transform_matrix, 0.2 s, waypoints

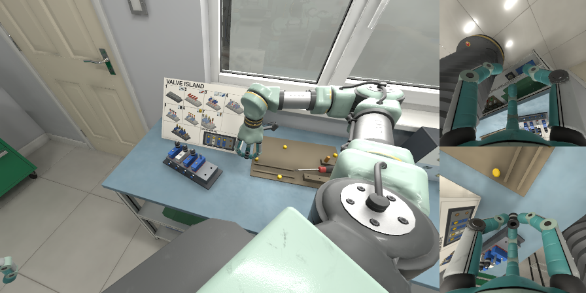R 379 -413 890, 0 0 -100, -61 79 0, 17, tips 0 -16 147, 15 9 147, -14 8 146. L 391 289 960, -1 1 -100, 86 51 0, 41, tips 0 28 146, 25 -14 147, -25 -15 147. Base. Head -38 46. Camera 88 -50 1393, 55 -43 -72, -61 -79 0
right matrix: -0.792 -0.611 0.004 0.379 -0.611 0.792 0.002 -0.413 -0.004 -0.001 -1.000 0.890; gripper: 0.017; thumb: 0.000 -0.016 0.147; index: 0.015 0.009 0.147; middle: -0.014 0.008 0.146
left matrix: -0.510 0.860 -0.005 0.391 0.860 0.510 0.007 0.289 0.008 -0.001 -1.000 0.960; gripper: 0.041; thumb: 0.000 0.028 0.146; index: 0.025 -0.014 0.147; middle: -0.025 -0.015 0.147
base: 0.000 0.000 0.000
head: -0.658 0.798

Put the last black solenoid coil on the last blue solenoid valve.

right matrix: -0.778 -0.628 -0.002 0.423 -0.628 0.778 -0.002 -0.363 0.003 0.000 -1.000 0.903; gripper: 0.003; thumb: 0.000 -0.011 0.145; index: 0.009 0.006 0.144; middle: -0.010 0.005 0.144
left matrix: -0.511 0.859 -0.002 0.391 0.859 0.511 0.015 0.290 0.014 0.006 -1.000 0.960; gripper: 0.042; middle: -0.026 -0.015 0.147
